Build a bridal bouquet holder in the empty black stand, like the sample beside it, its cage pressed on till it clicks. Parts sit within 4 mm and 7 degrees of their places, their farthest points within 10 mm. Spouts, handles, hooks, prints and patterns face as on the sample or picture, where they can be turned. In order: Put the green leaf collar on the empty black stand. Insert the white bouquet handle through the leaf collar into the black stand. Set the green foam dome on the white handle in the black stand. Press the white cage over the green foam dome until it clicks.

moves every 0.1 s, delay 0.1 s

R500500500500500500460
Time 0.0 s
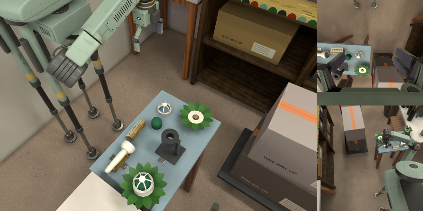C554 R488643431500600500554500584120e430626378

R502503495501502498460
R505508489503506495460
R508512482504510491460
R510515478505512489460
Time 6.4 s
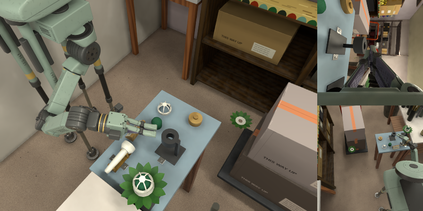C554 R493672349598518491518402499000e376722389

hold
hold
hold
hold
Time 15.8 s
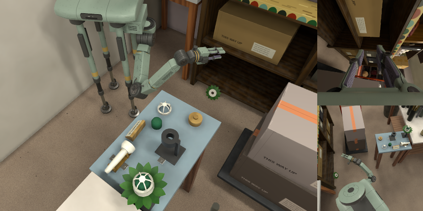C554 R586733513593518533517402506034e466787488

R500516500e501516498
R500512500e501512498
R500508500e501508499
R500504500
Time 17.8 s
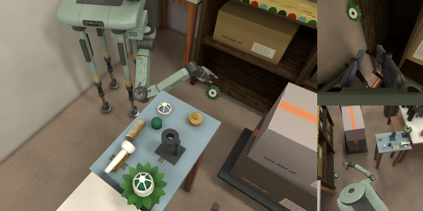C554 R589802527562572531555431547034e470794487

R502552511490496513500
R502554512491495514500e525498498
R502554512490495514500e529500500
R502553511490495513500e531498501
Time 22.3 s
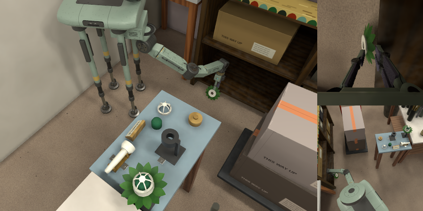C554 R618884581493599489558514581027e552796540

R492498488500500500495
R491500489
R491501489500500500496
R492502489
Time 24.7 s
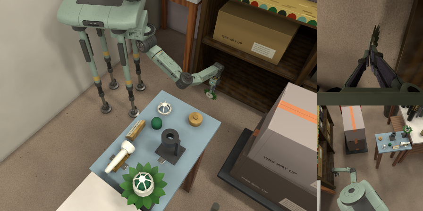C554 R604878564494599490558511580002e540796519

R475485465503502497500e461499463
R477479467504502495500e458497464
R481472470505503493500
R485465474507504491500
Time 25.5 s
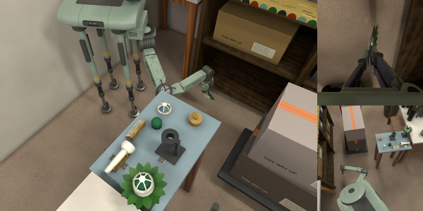C554 R591852541517598507565483574002e505792490

R499455489509505488500e467498491
R499453488509505488500e467500493
R499454489509504488500e469501496
R499455489509504488500e470502498
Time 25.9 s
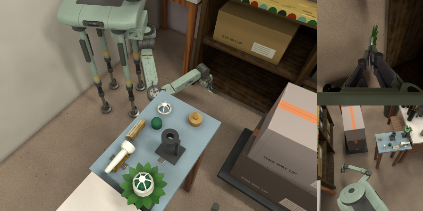C554 R590833536535592518565463566002e490791486

R499455489509505488500e473504500
R498454489509505488500
R498455490509504488500
R499454489509504487500
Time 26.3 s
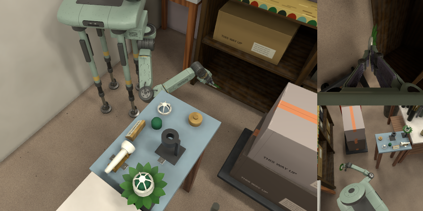C554 R589813531552581526561443556002e478792485

R499454489510504487500
R499454488510505487500
R499455489509505488500
R498455489509504488500e491508505
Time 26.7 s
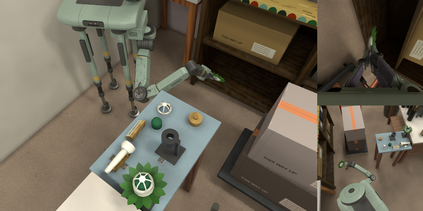C554 R589793526568566533552426543002e470794486

R498455489509504488500
R499455488509505487500
R499454488509505487500
R498453488509504487500
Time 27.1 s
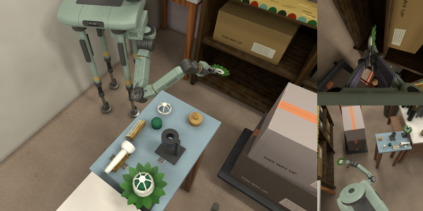C554 R588774521580548535540413529002e466796488

R498454489509504488500
R498454488509505487500
R498454489509505487500
R498456489509504488500
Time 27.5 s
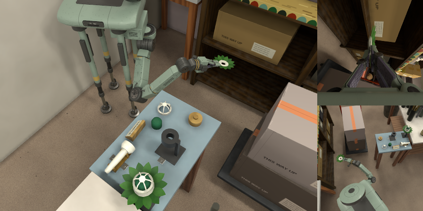C554 R587754516589528534525404515002e466797488

R499460490508504489500
R499475494505502493500
R500489497502501496500
hold
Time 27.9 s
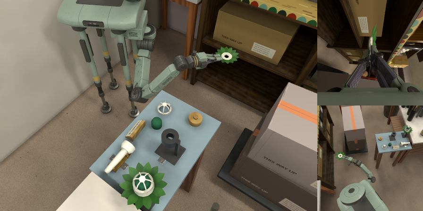C554 R586740513593514533513401505002e467797488

hold
hold
R500499500
R500497500e500496500
R500493500e500492501
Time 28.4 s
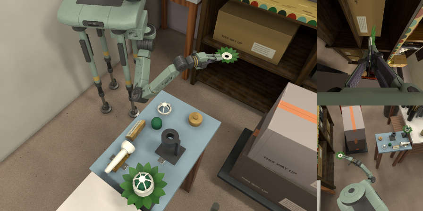C554 R586740513594513532512401505002e467798488

R500489500e499489501
R500485500e500485500
R500482500e500482500
R500478500e500478499
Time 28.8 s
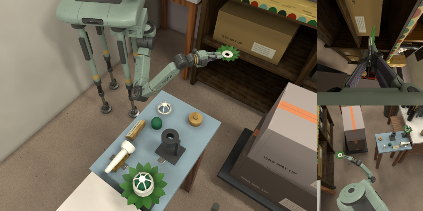C554 R586735513594513532512401505002e467793489

R500474500e501475498
R500474500e501475498
R500476500e500477499
R500479500e500479500
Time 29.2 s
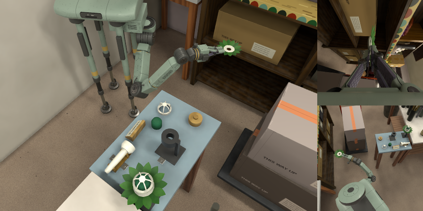C554 R586725513594513533512401505002e467783488

R500479500e500479500
R500479500e500480500
R500480500e500480501
R500480500e499480501
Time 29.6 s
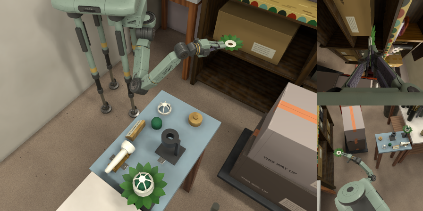C554 R586715513594513533512401505002e467774488

R500478500e500478500
R500478500e500479500
R500478500e500478500
R500478500e500478500
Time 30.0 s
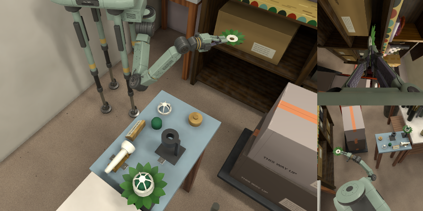C554 R586706513594513533512401505002e467765488

R500478500e500479500
R500479500e500479501
R500479500e499479501
R500477500e499477500
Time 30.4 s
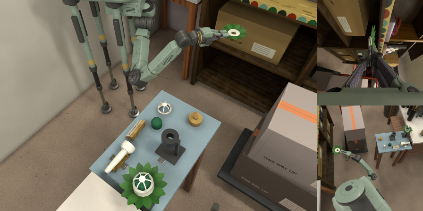C554 R586697513594513533512401505002e467755488

R500477500e500477499
R500479500e500479500
R500479500e500480500
R500479500e500480501
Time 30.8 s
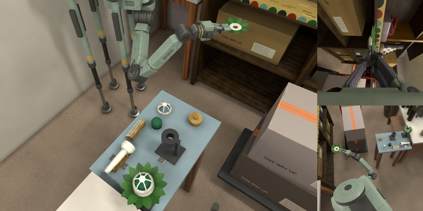C554 R586688513594513533512401505002e467746488

R500479500e500479500
R500478500e500478500
R500477500e500477500
R500479500e500479500
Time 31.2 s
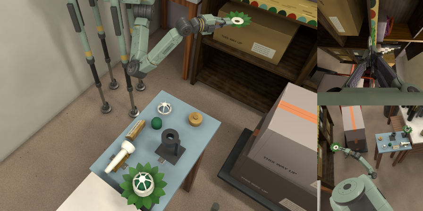C554 R586678513594513533512401505002e467736488

R500480500e499480500
R500480500e500480500
R500479500e500479500
R500480500e500480500
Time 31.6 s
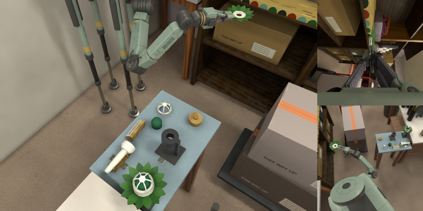C554 R586669513594513533512401505002e467727488

R500481500e500481501
R500483500e499483502
R500486500e498485503
R500490500e499490502
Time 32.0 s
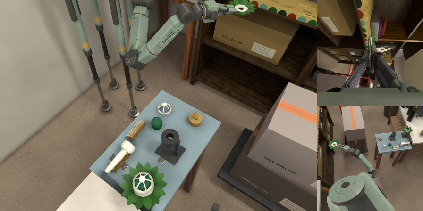C554 R586661513594513532512401505002e467719488

R500494500e500494501
hold
hold
hold
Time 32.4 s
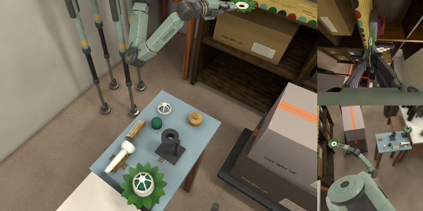C554 R586658513594513532512401505002e467716489

B500498499
B499495497
B498492495
B497488493
